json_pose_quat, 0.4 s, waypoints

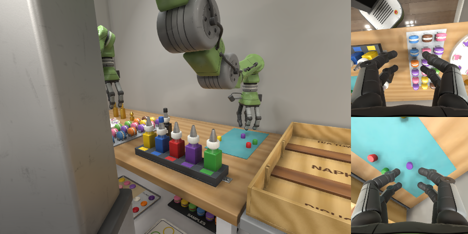R 496 -478 923, -1 1 -100, 99 16 -1, 37, tips 18 -27 146, 18 27 147, -18 27 147, -18 -26 147. L 436 99 1046, 0 0 -100, 66 75 0, 52, tips 19 34 146, 18 -34 146, -18 -34 146, -18 34 146. Base. Camera -285 -227 1170, 96 8 -25, 7 -100 -4
{"right": {"position": [0.496, -0.478, 0.923], "rotation": [0.006, -0.647, -0.762, -0.001], "gripper": 0.037, "thumb": [0.018, -0.027, 0.146], "index": [0.018, 0.027, 0.147], "middle": [-0.018, 0.027, 0.147], "ring": [-0.018, -0.026, 0.147]}, "left": {"position": [0.436, 0.099, 1.046], "rotation": [0.001, 0.355, 0.935, -0.001], "gripper": 0.052, "thumb": [0.019, 0.034, 0.146], "index": [0.018, -0.034, 0.146], "middle": [-0.018, -0.034, 0.146], "ring": [-0.018, 0.034, 0.146]}, "base": [0.000, 0.000, 0.000]}

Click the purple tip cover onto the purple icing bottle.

{"right": {"position": [0.495, -0.481, 0.912], "rotation": [0.001, -0.652, -0.758, 0.000], "gripper": 0.038}, "left": {"position": [0.436, 0.100, 1.046], "gripper": 0.053, "thumb": [0.019, 0.035, 0.146], "index": [0.018, -0.034, 0.147], "middle": [-0.018, -0.035, 0.147], "ring": [-0.018, 0.035, 0.146]}}
